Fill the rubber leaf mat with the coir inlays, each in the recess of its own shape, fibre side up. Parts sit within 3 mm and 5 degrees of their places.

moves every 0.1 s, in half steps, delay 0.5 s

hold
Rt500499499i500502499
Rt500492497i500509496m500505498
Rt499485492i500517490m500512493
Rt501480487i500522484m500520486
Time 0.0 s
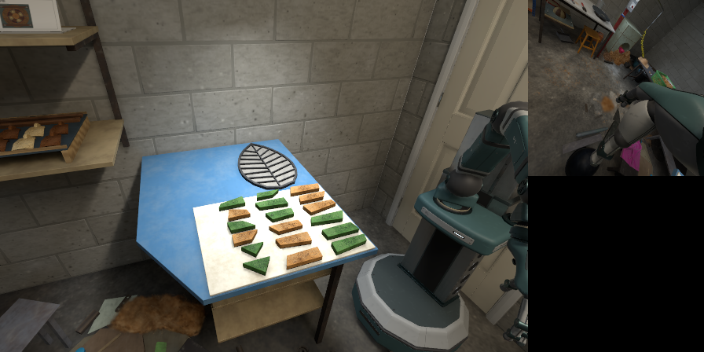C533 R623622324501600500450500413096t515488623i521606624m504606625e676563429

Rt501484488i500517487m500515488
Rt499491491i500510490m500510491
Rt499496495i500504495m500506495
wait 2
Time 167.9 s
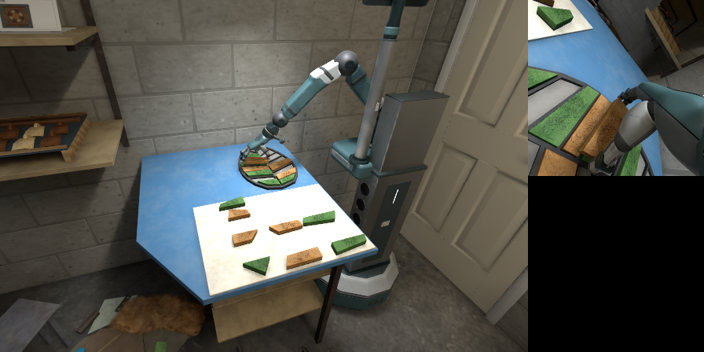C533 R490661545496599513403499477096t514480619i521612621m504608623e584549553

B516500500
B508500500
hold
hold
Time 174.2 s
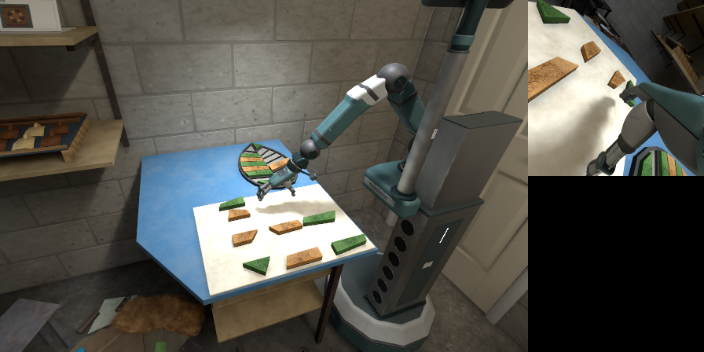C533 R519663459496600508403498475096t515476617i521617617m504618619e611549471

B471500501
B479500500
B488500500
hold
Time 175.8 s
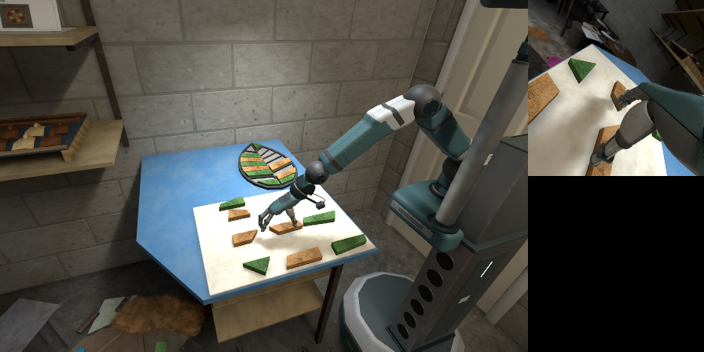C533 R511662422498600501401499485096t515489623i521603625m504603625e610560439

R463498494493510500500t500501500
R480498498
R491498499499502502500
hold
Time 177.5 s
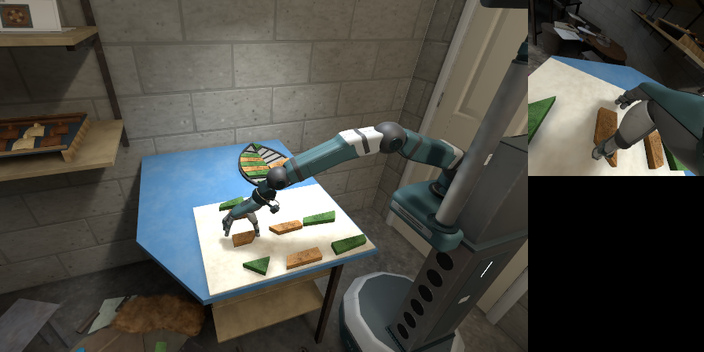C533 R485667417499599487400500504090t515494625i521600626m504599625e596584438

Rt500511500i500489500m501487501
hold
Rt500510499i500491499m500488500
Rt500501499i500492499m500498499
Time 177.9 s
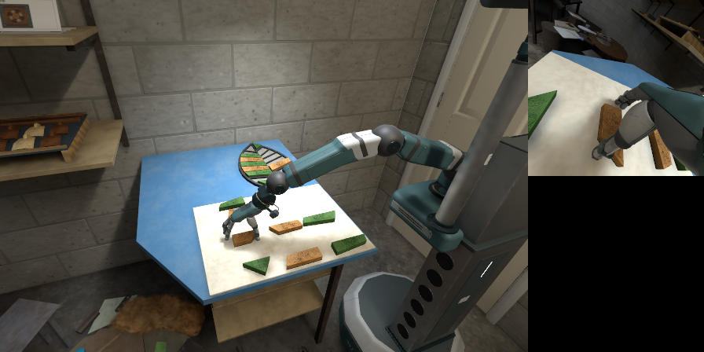C533 R485670417499599487400500504090t515494625i521600626m504599625e595585437

Ri500502500m500500499
Rt500506501i500501501m500499500
Rt500510501i500499500m500497500
Rt500511501i500495500m500495500
Rm500493499
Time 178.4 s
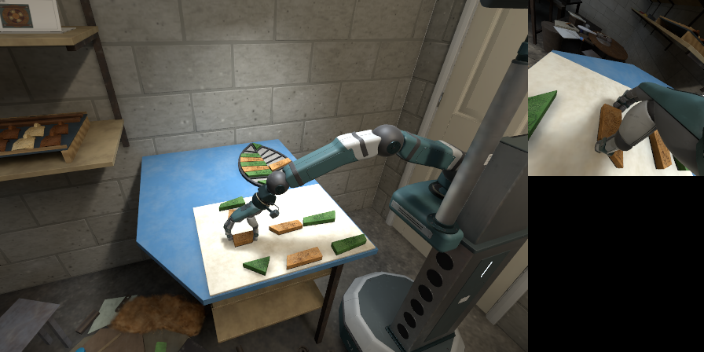C533 R485669417499599487400500504070t516503624i521588626m504589626e595585437

Rt499509500i500496500m500492499
hold
Rt499510500
hold
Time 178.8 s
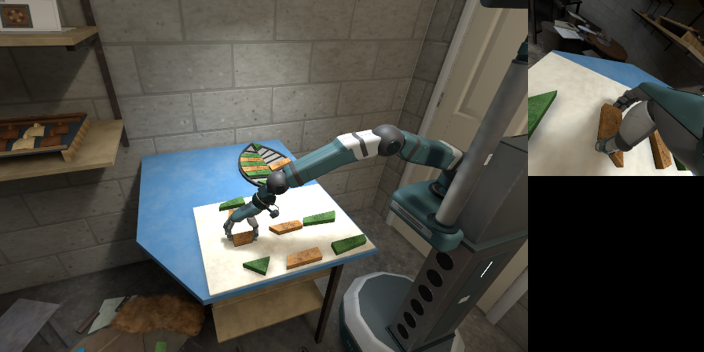C533 R485669417499599487400500504069t516505625i521587626m504590625e595585437

R500486500
R500464500
R512450496507492497500
R537452489518476491500
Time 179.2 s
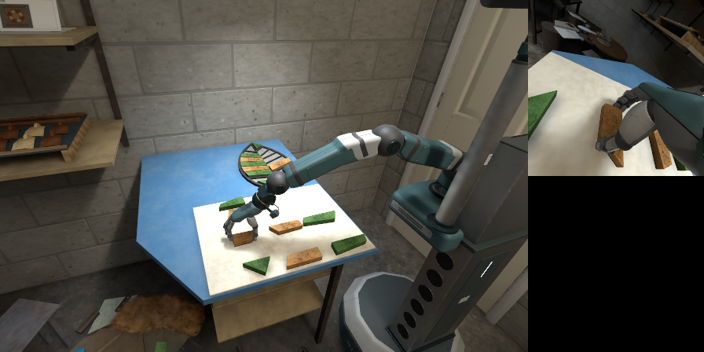C533 R485669417499599487400500504067t515505625i521585626m504590625e595585437

R559462482529458483500
R574474481535444481500
R582482484536436479500
R586484484536432476500
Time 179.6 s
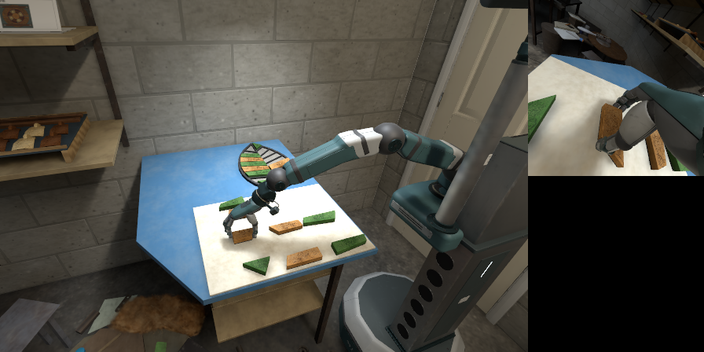C533 R485664416500599488400500502067t515505625i521585626m504590625e597582437

R587486487534430475500
R584488488532430476500
R583488489528428478500
R582488491524428476500
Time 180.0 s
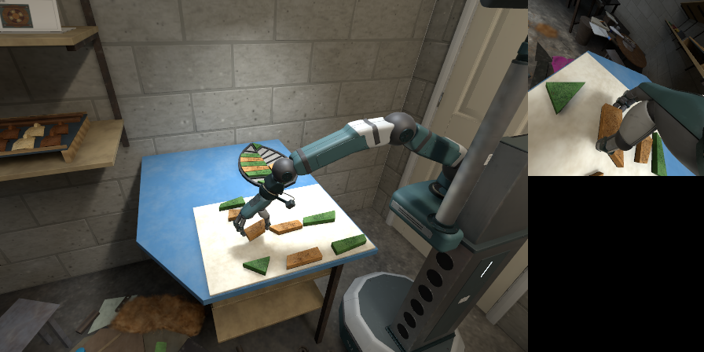C533 R500658414512598514407516467067t515505625i521585626m504590625e602572435

R581490493523428474500
R578494496520426475500
R577496498515426474500
R576496496514426473500
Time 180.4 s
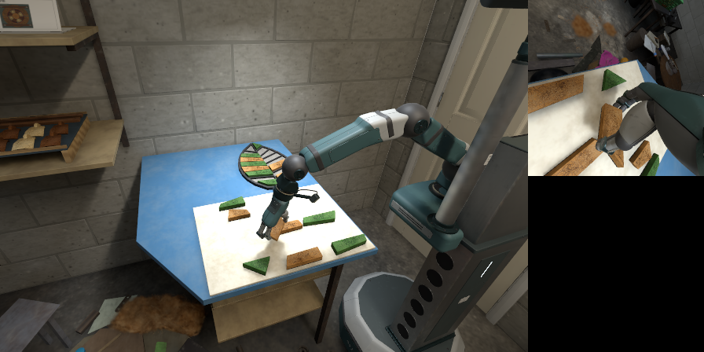C533 R517655413512590542437540433067t515505625i521585626m504590625e607565432

R574498495511426471500
R573500497508426471500
R570502497505426472500
R570506497502426470500
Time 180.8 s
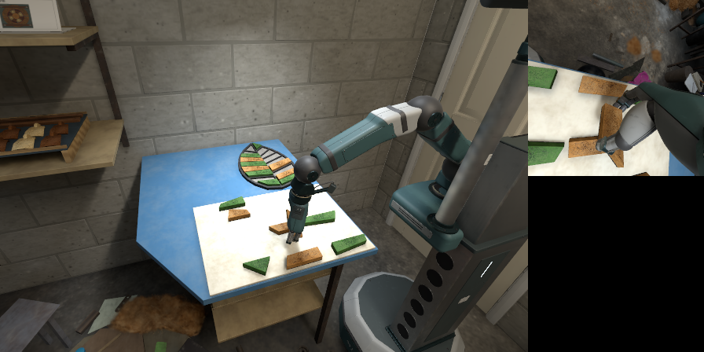C533 R533653412500582558486557419067t515505625i521585626m504590625e612559430

R570508497500426468500
R570510497497428466500
R570512497494428467500
R570512497491430464500
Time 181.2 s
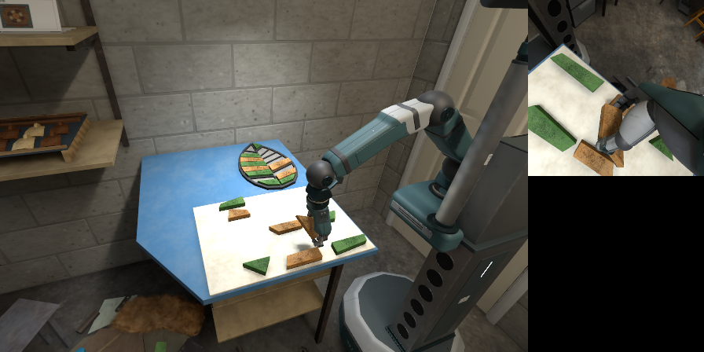C533 R548652412483580558539559430067t515505625i521585626m504590625e617556427

R570514497489432463500
R571516496487432462500
R570516497485434463500
R569514499485440463500
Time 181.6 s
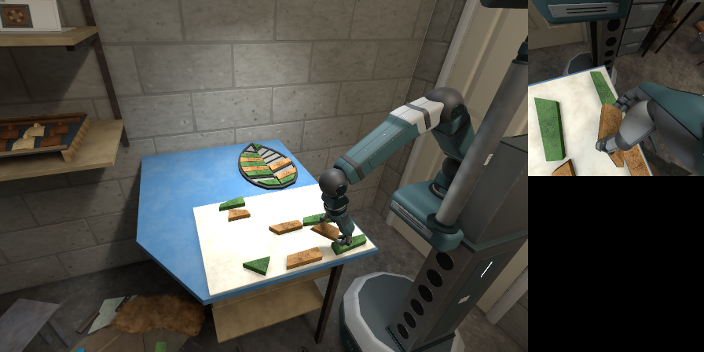C533 R562654410475586544581544462067t515505625i521585626m504590625e620553425

R558512501486452468500
R540510501490466476500
R524506500493480485500
R513502502496490492500
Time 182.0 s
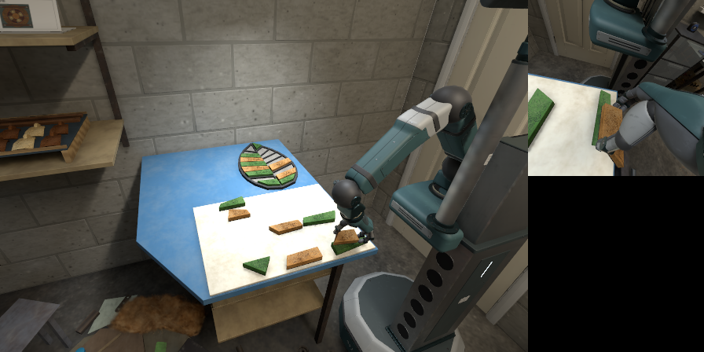C533 R577658408482595524598518504067t515505625i521585626m504590625e623552423

R504500501498496496500
hold
R500500500
Ri499497500m501493500
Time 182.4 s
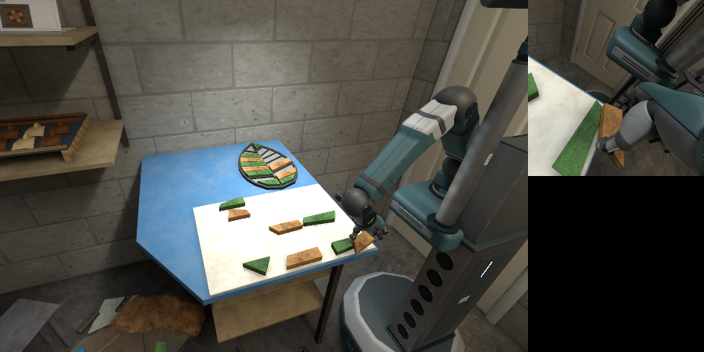C533 R587660408494599513595502530067t515505625i521585626m504590625e624552421

hold
B503500500
B511500500
B522500500
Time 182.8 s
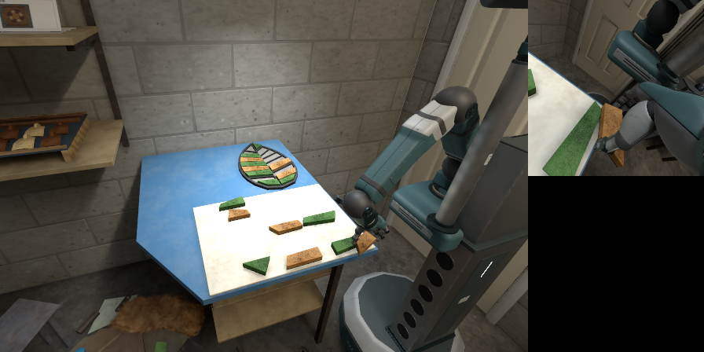C533 R587660408496599512595500532067t515505625i521585626m504590625e624552421

B535500500
B546500500
B554500500
B561500500
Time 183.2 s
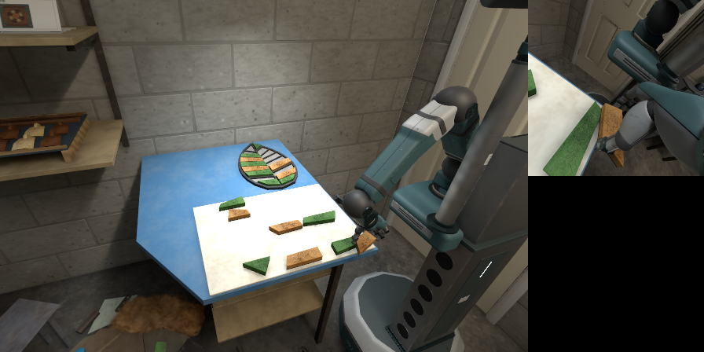C533 R587660409495599512595500532067t515505625i520586626m504590625e624552423

B565500500
B568500500
B568500500
B566500500
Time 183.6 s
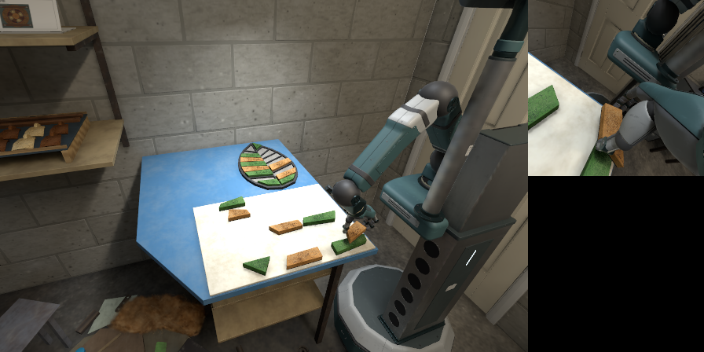C533 R581660426496599512595500532067t515505625i520586626m504590625e618552440

B561500500
B553500500
B545500500
B535500500
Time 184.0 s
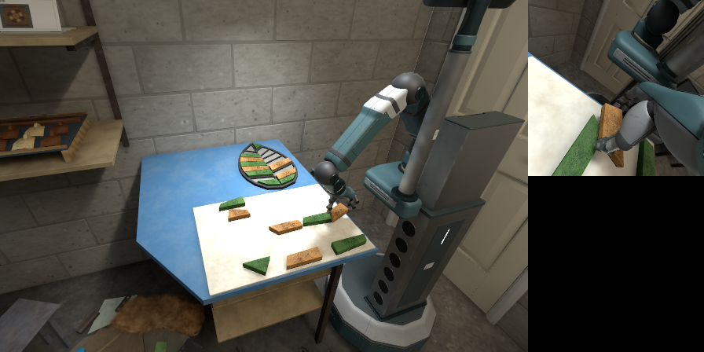C533 R572660453496599512595500532067t515505625i520586626m504590625e609552466

B523500500
B510500500
hold
hold
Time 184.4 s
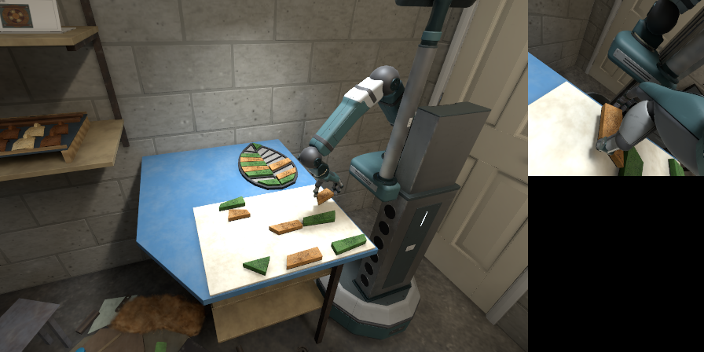C533 R565660475496599512595500532067t515505625i520586626m504590625e601552488

hold
hold
R502508501
R502516504
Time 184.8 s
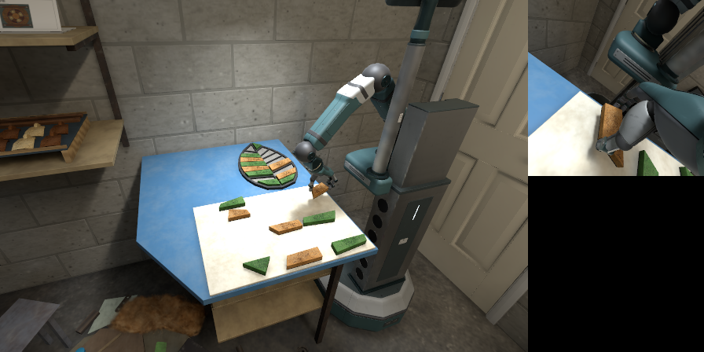C533 R563660480496599512595500532067t515505625i520586626m504590625e599552494

R504518505500502500500
R502514504
R502508501
hold
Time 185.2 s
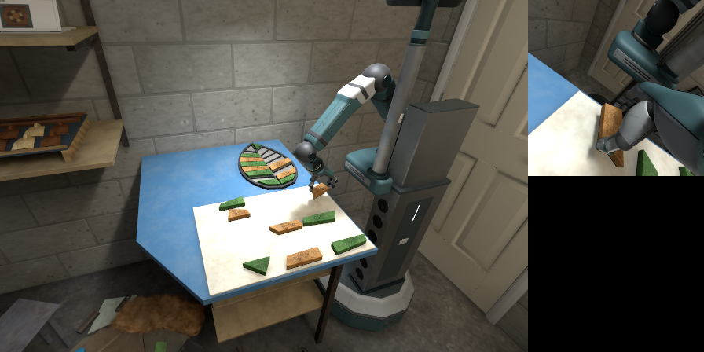C533 R563661480495599512595500532067t515505625i520586626m504590625e599552494

R502500501
hold
R500502500
R500510500
